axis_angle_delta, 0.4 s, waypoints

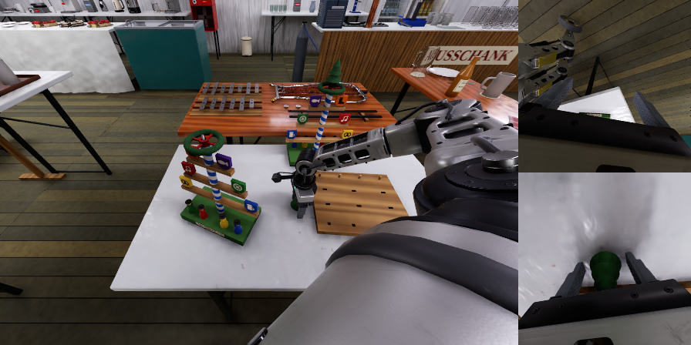R 340 -407 17, -1 0 -100, 84 -55 -1, 74. L 301 356 254, 7 -25 -97, 97 26 0, 110. Base. Head -38 45. Camera 104 -50 592, 56 -43 -71, -61 -79 0

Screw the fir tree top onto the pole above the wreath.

right position: 0.1 -0.1 0.0; gripper: 4.0
base: 0.0 0.0 0.0
